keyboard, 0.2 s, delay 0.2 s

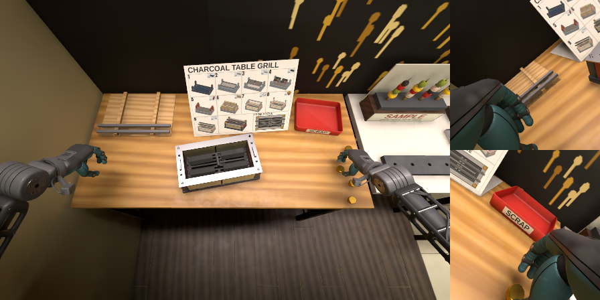R 465 771 271, 0 100 3, 2 -3 100, 38, tips 15 20 124, 24 74 125, 6 73 125, -10 40 66. L -406 630 221, 1 100 0, -16 0 -99, 24, tips 15 -27 124, 24 -67 125, 6 -66 125, -10 -40 66. Base. Head 1 66. Camera 824, 0 91 40, 100 0 0

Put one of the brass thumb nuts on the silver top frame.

L> r1
